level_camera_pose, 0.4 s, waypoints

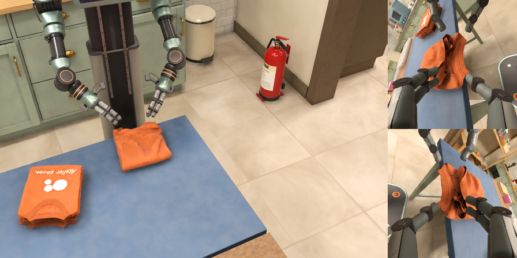R -288 1111 1234, 77 56 -31, 23 -69 -69, 50, tips 0 -35 145, 12 33 147, -12 33 146. L -159 1110 1275, -42 56 -71, -23 69 69, 50, tips 0 34 146, 12 -33 146, -12 -33 146. Base. Camera 1162, 0 68 73, 100 -1 0
R428778558577556469523431431050t500500500i500500500m500500500 L460778569458556429477569569050t500500500i500500500m500500500 B500500500

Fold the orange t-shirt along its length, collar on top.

R430777554577557471523433430052t500499500i500501500m500501500 L462777564457558431476567570052t500501500i500499500m500499500
